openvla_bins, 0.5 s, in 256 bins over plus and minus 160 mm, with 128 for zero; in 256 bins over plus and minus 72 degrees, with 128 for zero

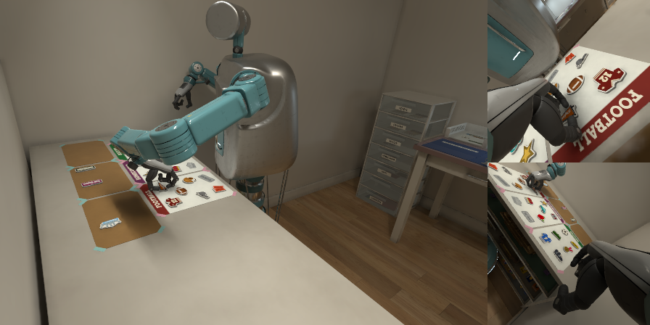R -315 -273 1519, -7 91 41, -63 28 -73, 28, tips 16 17 106, 16 77 108, 6 43 74. L -286 97 1036, -7 91 41, -85 16 -50, 12, tips 18 -28 106, 17 -66 107, 6 -45 63. Base. Camera 535, 7 -91 -41

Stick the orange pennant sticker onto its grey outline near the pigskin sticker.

128 128 128 128 128 128 73 128 128 128 128 128 128 128 128 128 129 121 125 128 128 128 45 128 139 131 127 116 131 128 128 128 128 128 128
